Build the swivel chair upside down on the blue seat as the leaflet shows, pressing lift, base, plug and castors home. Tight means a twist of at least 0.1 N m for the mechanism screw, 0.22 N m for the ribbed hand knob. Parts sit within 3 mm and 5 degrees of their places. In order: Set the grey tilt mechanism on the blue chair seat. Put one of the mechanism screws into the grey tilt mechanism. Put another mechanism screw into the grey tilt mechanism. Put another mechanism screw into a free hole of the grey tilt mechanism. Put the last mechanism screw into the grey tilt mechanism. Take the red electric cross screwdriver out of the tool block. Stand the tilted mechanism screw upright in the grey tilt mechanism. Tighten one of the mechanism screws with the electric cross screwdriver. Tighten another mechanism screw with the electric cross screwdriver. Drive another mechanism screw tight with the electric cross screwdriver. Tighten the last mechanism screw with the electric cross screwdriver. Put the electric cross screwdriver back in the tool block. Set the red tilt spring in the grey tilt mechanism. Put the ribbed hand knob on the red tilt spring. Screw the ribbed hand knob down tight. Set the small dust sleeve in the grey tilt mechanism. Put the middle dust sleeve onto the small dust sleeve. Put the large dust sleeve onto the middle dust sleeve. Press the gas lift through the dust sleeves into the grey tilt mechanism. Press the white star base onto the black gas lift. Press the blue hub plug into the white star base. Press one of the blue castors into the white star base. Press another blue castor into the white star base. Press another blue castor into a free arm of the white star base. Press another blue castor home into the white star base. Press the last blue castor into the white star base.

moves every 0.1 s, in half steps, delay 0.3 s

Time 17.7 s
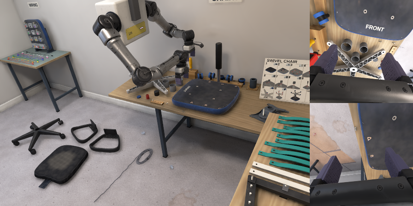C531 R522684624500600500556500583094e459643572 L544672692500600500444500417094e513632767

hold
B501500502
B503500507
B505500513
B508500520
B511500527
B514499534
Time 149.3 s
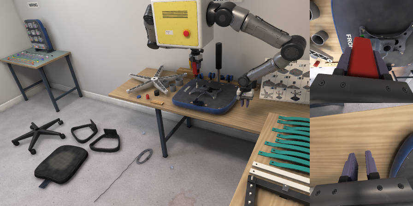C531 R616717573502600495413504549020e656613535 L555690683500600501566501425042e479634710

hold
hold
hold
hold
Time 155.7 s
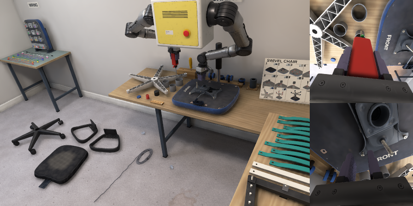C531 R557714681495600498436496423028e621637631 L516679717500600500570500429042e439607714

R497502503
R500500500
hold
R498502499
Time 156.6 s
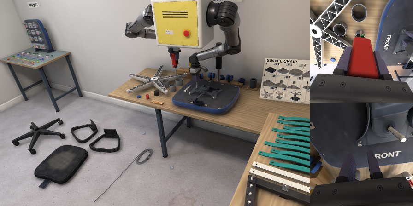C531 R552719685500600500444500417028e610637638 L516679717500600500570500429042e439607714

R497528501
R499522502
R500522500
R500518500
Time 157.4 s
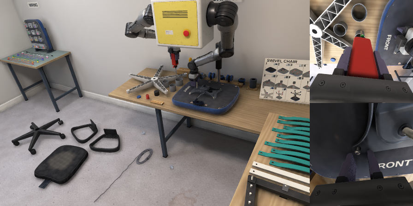C531 R550729685500600500444500417028e600641637 L516679717500600500570500429042e439607714

hold
R500500500500500500500
R499500502
R499500502500500500493
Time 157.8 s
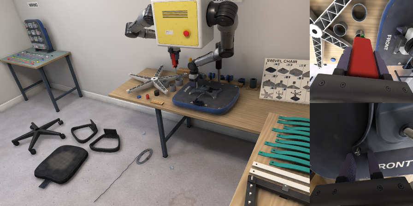C531 R550730685500600501444500417028e600641636 L516679717500600500570500429042e439607714

hold
R500500500500500500495
hold
R500500500500500500497
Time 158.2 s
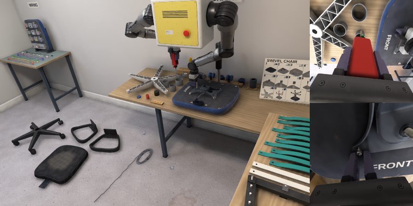C531 R550730686500600500444500417013e600641636 L516679717500600500570500429042e439607714

hold
R500500500500500500497
R500500500500500500497
R500500500500500500497
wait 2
R503500499
R505500498
R509500495498500499500
R511500494
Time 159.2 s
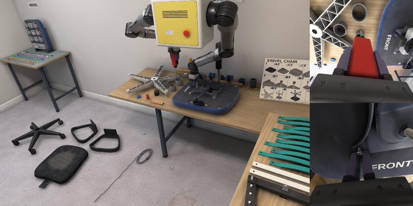C531 R550730686500600501444500417010e600641636 L516679717500600500570500429042e439607714

R510502496
R503504497499500497510
R503504497499500497508 L500498500
hold
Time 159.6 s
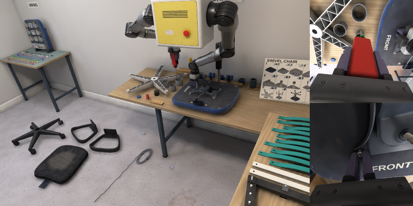C531 R551729685499600500444500417010e602641636 L516679717500600500570500429042e439607714

hold
hold
hold
hold
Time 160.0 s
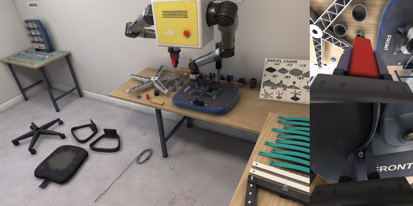C531 R552730685500600500444500417018e601641636 L516679718500600500570500429042e439607714

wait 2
R500488496
R502472494499500502500 L502498494
R514452493 L512498470499502504500
R533442487e566476501 L523496442495504507500
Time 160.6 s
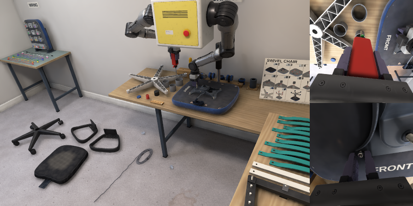C531 R552730685501600500444500417017e602641636 L516679718500600500570500429042e439607714

R563446471e590472486 L534494415494506509500
R588456458e603474468 L542494396492506510500
R600466449e606474456 L546496385492508510500
R604474451e600472449 L545496387493512506500
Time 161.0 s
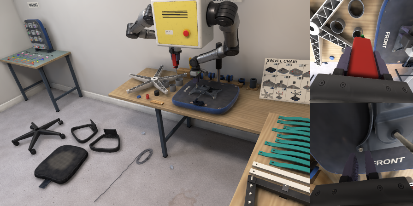C531 R557719682500600500445500417018e617636635 L519678709496600498569501428042e444612714

R605480454e591470444 L541498387496514505500
R603484453e584468441 L536502387499516504500
R605488452e578466439 L533506386502522501500
R607490452500498500500e571464436 L529514391504524495500
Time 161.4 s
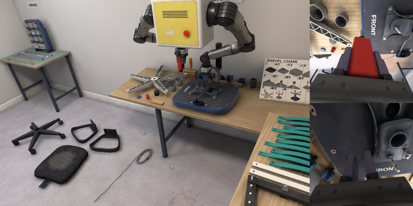C531 R581711670500600500444500417018e639630624 L530678681490599494562502422042e459625713

R607492454e565462434 L518526417504522484500
R605492454e558460435 L509536445504518478500
R602492455 L501536477501512486500
R602490455 L500528496
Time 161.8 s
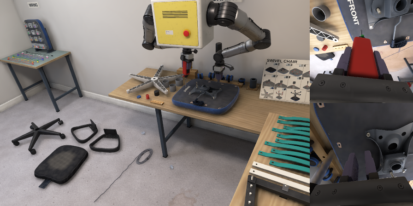C531 R602709661500600500445500416018e655622609 L536680660492600498550502413042e472637706

R607490454 L501520503
R605490452498498499500 L499516502
R604492449 L497514501
R600492449 L498516499
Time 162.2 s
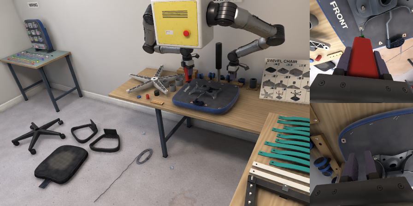C531 R625707651500600500445500416018e665613594 L537688655500600499544499410042e471639704

R582494457e518468455
R559496470 L501516498
R531498487 L499516497497500497500
L498516495
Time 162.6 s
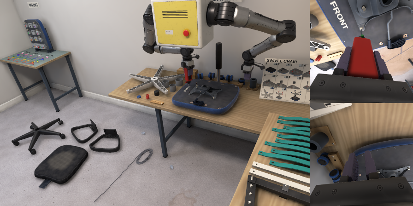C531 R647705640500600499446499416018e670605581 L536688655499600500544500410042e471639704

R499500497
hold
L500516500
hold
